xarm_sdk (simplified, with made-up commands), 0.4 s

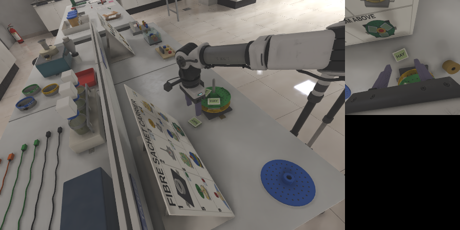R 753 -234 86, -1 -1 -100, 7 -100 1, 61. Base. Camera 955 234 563, -16 -70 -70, -92 37 -16
arm.set_servo_cartesian([753.3, -234.4, 86.1, 179.7, 0.8, 4.1])
arm.set_gripper_position(474)
base.move(0.0, 0.0, 0.0)

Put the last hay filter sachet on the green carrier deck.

arm.set_servo_cartesian([754.8, -234.3, 48.8, 179.6, 0.9, 15.0])
base.move(0.0, -0.1, 0.0)
